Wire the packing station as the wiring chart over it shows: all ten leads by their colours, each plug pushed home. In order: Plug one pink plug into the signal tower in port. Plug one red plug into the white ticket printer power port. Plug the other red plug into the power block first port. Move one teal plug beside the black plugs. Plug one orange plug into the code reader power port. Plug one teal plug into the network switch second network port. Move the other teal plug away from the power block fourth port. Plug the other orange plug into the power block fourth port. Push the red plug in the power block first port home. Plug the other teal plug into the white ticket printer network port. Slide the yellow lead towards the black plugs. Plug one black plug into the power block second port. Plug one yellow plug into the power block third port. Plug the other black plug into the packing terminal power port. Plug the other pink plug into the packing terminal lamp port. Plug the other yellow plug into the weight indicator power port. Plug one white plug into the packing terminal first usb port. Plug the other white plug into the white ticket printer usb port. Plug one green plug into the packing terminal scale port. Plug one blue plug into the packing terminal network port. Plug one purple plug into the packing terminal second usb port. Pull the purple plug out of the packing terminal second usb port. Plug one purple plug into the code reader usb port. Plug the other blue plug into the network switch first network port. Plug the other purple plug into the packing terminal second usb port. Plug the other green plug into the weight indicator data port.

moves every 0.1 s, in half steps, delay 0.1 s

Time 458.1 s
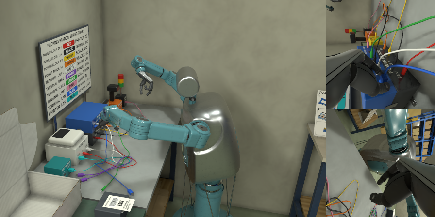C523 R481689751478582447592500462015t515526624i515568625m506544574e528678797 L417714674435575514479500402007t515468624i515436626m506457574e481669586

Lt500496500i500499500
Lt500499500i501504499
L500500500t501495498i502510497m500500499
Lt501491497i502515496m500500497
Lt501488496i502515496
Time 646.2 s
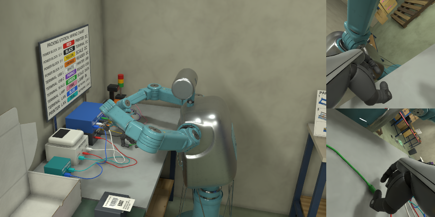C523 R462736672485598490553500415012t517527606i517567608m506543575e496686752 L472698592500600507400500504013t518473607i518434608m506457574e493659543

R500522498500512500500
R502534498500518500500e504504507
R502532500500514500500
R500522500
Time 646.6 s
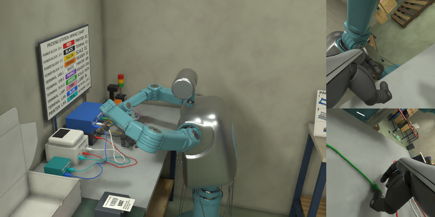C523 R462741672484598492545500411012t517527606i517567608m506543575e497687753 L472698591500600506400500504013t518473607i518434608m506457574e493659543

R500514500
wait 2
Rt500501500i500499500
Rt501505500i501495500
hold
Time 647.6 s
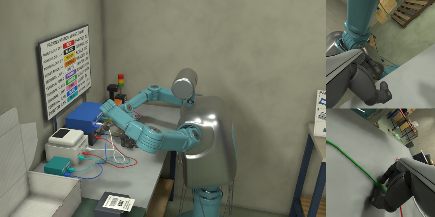C523 R462743672484598492544500410004t518533606i518561608m506543575e497688753 L472698591500600506400500504013t518473607i518434608m506457574e493659543

Rt500503500i500495500
Rt500499500i499500500
R500502500t500501498i500498498m500500499
Rt501505497i501495497m500500497
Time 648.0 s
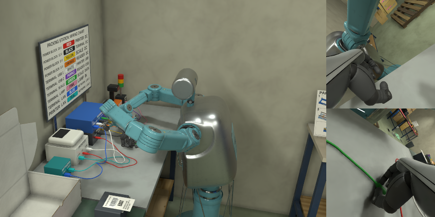C523 R462743672484598492544500410002t517533607i518557608m506543575e497688753 L472698591500600506400500504013t518473607i518434608m506457574e493659543

Rt501507496i501494496
Rt501506497m500500497
R500494500t500506498i501493497m500500497
R500488500m500500497
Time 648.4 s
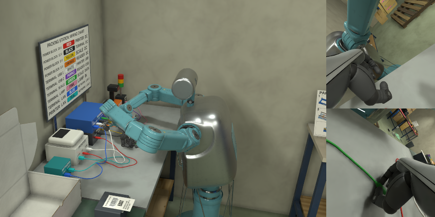C523 R462743672484598492544500410000t518535605i519556607m506543572e497688753 L472698591500600506400500504013t518473607i518434608m506457574e493659543

R500474500m500500497
R500462500t501506497m500500497
R500466500
R500484500m500500497
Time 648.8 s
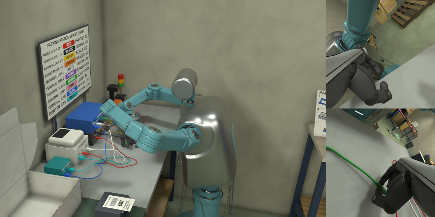C523 R462737672484598492544500410000t518535606i519556608m506543567e497685753 L472698591500600506400500504013t518473607i518434608m506457574e493659543

hold
Rm500500497
hold
R499490506502502500500
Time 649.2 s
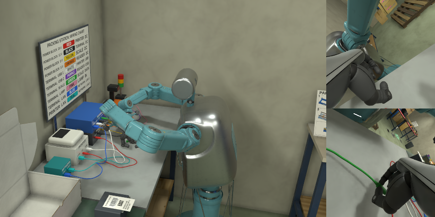C523 R462736672484598492544500410000t518535606i519556608m506543564e497685753 L472698591500600506400500504013t518473607i518434608m506457574e493659543

R495478515502504500500m500501499
R490456531502510500500e514472519
R487436544504514499500e519456522
R485420552504518499500e524452526
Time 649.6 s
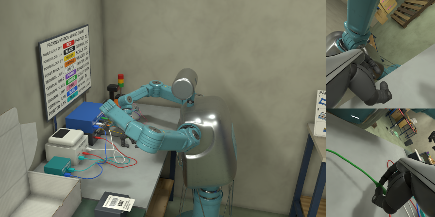C523 R460727678484599495538502408000t518535606i519556608m506544563e500679757 L472698591500600506400500504013t518473607i518434608m506457574e493659543

R482414557506520501500e525452523
R479422566506520501500e528460525
R479434572506518499500e528470525
R475456583506520499500e528480527
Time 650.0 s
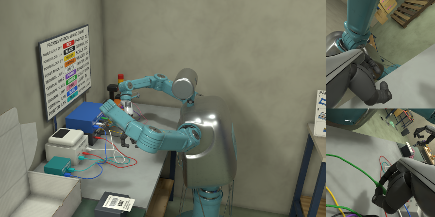C523 R457713690483599500526505404000t518535606i519556608m506544563e504672761 L472698591500600507400500504013t518473607i518434608m506457574e493659543

R473476592506520499500e529490529
R470490600506520499500e526496527
R469496603506520499500e526500525
R469502603506520499500
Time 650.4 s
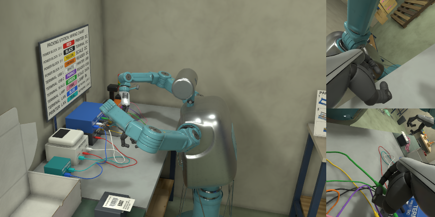C523 R451708710485599506512508401000t518535606i519556608m506544563e510670766 L472698591500600506400500504013t518473607i518434608m506457574e493659543

R470508600506520499500
R471524594506520499500
R475542585506520499500
R477564574508520498500e511524514
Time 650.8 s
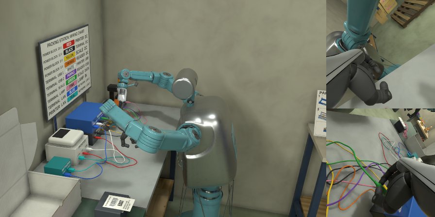C523 R445711731487599512498511401000t518535606i519556608m506544563e513672770 L472698591500600506400500504013t518473607i518434608m506457574e493659543

R481578565506520499500e507524513
R482584557506518499500
R478582550504516499500
R479566535504510499500
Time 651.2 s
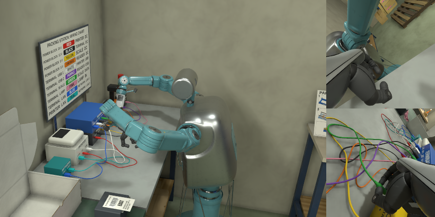C523 R441727745491598517484516402000t518535606i519556608m506544563e515678773 L472698591500600506400500504013t518473607i518434608m506457574e493659543

R482544520502506500500
R490522508
R497510503t500505498i502493495m500501500
hold
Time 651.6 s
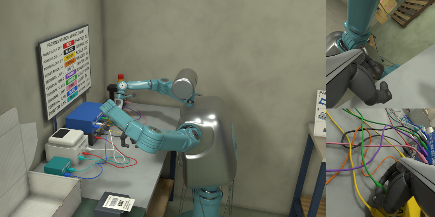C523 R438736749492598518480516403001t518535606i519556608m506545563e513683772 L472698591500600506400500504013t518473607i518434608m506457574e493659543

hold
hold
hold
R495498503
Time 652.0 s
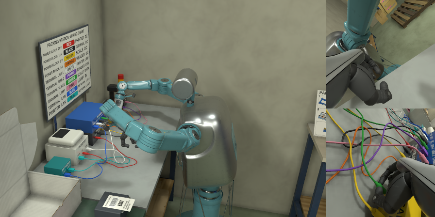C523 R438736749492598518480517403001t518535606i520556608m506545563e513683772 L472698591500600506400500504013t518473607i518434608m506457574e493659543

R489500504
R488500503
R492500502
R494500501
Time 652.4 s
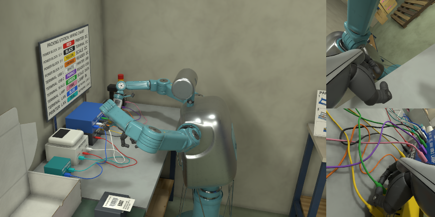C523 R436736749492598518480516403001t518535606i520556608m506545563e511683771 L472698591500600506400500504013t518473607i518434608m506457574e493659543

R494502501500500502500
R494502501502502508500
R494502501503504512500
R496500499502502510500
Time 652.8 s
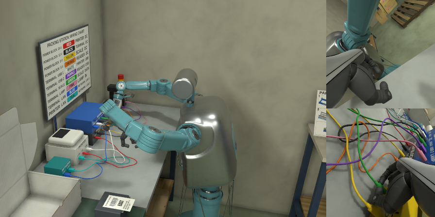C523 R435736750489598519479516404001t518535606i520556607m506545563e511684771 L472698591500600506400500504013t518473607i518434608m506457574e493659543

hold
R498500500
hold
Rt501508497i501491495
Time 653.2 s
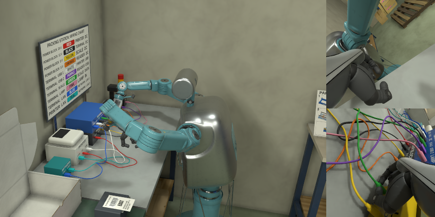C523 R434736750486597520478517404001t518535606i520556607m506545563e513684772 L472698591500600506400500504013t518473607i518434608m506457574e493659543

R495502503501498504500t501515492i502485490m500499501
R491502504502496508500t502520488i503481485
R489500504502494508500t502520488e502498500
R489500504502494508500t502521488i504479485m500501499e498494498
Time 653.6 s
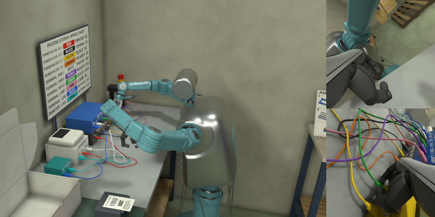C523 R433737750482596520479517404000t518535606i519556608m506544564e513684772 L472698591500600506400500504013t518473607i518434608m506457574e493659543

R487498505502494510500
R485496507502494510500
R483496506502494508500
R481496506500496508500
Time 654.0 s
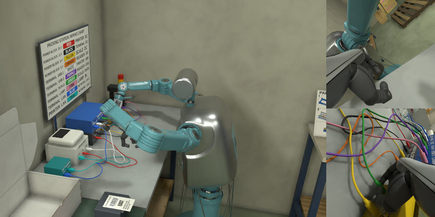C523 R432737750477595521483517403000t519536606i519556608m506545563e514684773 L472698591500600506400500504013t518473607i518434608m506457574e493659543

R481496506499496506500t502521487
R481496508501496504500
hold
hold
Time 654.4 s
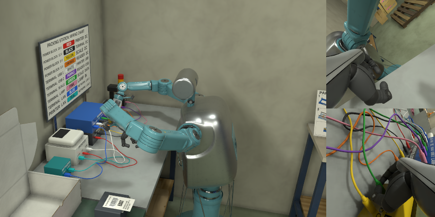C523 R431737751474594520487517402000t521536606i519556608m506545563e513684772 L472698591500600506400500504013t518473607i518434608m506457574e493659543

hold
R489498504t499511494i502488493
R494498501t499500500i500499500
R498498500t500499500i500501500
R502498500t499498500i499502500
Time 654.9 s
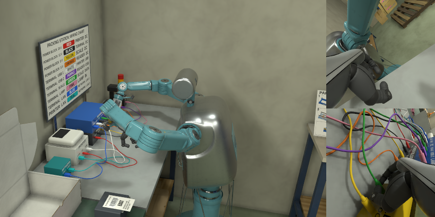C523 R430736750473594520486517402001t522535606i519557609m506545563e513684772 L472698591500600506400500504013t518473607i518434608m506457574e493659543

R506490499t500498501
R508476498t500497500i500502499
R510456498t498493500i499509499m500499504
R514442497t497495500i499508499m500498507
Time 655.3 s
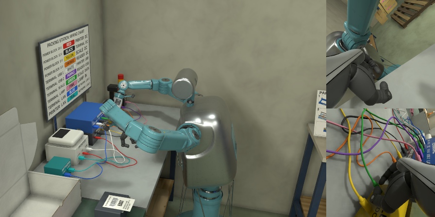C523 R432731750473594520486517402007t521531606i519561608m506545563e515682774 L472698591500600506400500504013t518473607i518434608m506457574e493659543

R514444499i499505500m500498507
R516452501m500499507
R527442500498498498500t499500500m500500505e521470510
R543426499
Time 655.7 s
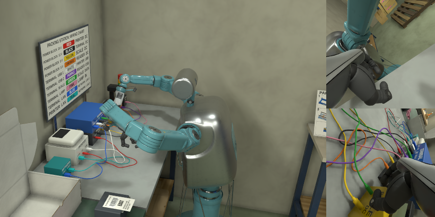C523 R436719750473594519486516402011t518528606i518566608m506543573e518677775 L472698591500600506400500504013t518473607i518434608m506457574e493659543

R561420499494494499500
R575426498489490498500
R588436499487486497500
R594440498487484497500e568490530
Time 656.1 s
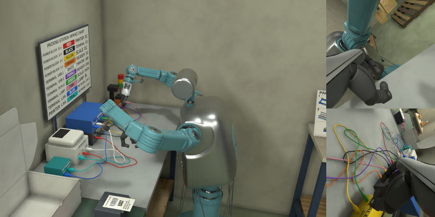C523 R449705749472595513491511401011t518528606i518566608m506543574e526673780 L472698591500600506400500504013t518473607i518434608m506457574e493659543

R594444498487484497500
R588448499487486497500
R566462500489490496500
R543474499493492495500
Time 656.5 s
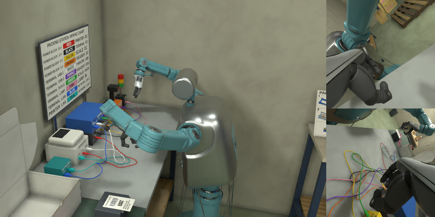C523 R468694749472596502502503400011t518528606i518566608m506543574e539672785 L472698591500600507400500504013t518473607i518434608m506457574e493659543

R522488499
hold
hold
hold
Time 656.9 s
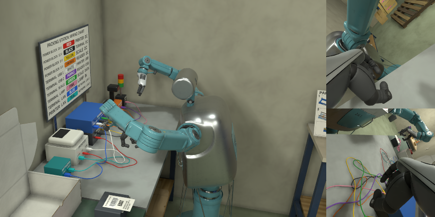C523 R472691749474597500504501400011t518528606i518566608m506543574e542673786 L472698591500600506400500504013t518473607i518434608m506457574e493659543

hold
hold
hold
hold
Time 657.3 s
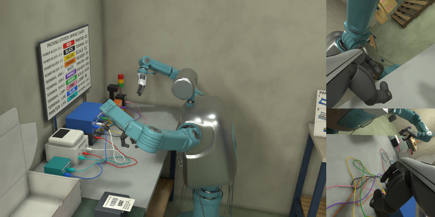C523 R472691749474597499504501400011t518528606i518566608m506543574e542673786 L472698591500600506400500504013t518473607i518434608m506457574e493659543

hold
hold
